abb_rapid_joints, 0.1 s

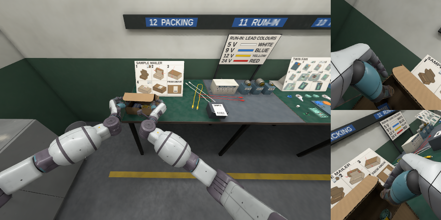R joints 48 9 -54 96 -52 -76 146, 785 73 115, 90 33 -28, 38 -91 17, 0, tips 23 52 153, 24 73 154, 9 56 79. L joints 51 53 -54 106 -32 -53 166, 805 289 116, 85 -44 -29, -50 -85 -16, 14, tips 23 -35 154, 23 -84 154, 9 -54 86. Torso joints 482. Base. Head 0 46. Camera 195 0 646, 70 0 -72, 0 -100 0
T_ROB_R: MoveAbsJ [48.2,8.7,-54.0,96.1,-52.4,-75.7,146.0], vmax, fine, tool0;
T_ROB_R: g_MoveTo 0.0;
T_ROB_R: Set_thumb [22.6,52.2,152.9];
T_ROB_R: Set_index [24.1,73.1,154.0];
T_ROB_R: Set_middle [8.9,55.6,78.8];
T_ROB_L: MoveAbsJ [50.7,52.8,-53.9,106.2,-32.4,-53.2,165.6], vmax, fine, tool0;
T_ROB_L: g_MoveTo 14.1;
T_ROB_L: Set_thumb [22.8,-34.8,153.8];
T_ROB_L: Set_index [23.1,-84.2,154.4];
T_ROB_L: Set_middle [8.6,-54.3,85.8];
Set_torso [482.0];
Set_base [0.0,0.0,0.0];
Set_head [0.1,46.0];

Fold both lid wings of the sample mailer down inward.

T_ROB_R: MoveAbsJ [48.3,8.9,-54.0,96.1,-51.9,-75.4,145.7], vmax, fine, tool0;
T_ROB_R: Set_thumb [21.1,65.8,147.8];
T_ROB_R: Set_index [26.0,60.3,149.5];
T_ROB_R: Set_middle [8.8,55.6,78.7];
T_ROB_L: MoveAbsJ [50.7,52.8,-53.9,106.1,-32.4,-53.1,165.6], vmax, fine, tool0;
T_ROB_L: g_MoveTo 27.2;
T_ROB_L: Set_thumb [21.8,-23.8,152.8];
T_ROB_L: Set_index [22.2,-92.2,154.4];
T_ROB_L: Set_middle [8.6,-54.3,92.8];
Set_base [-0.1,0.0,0.0];
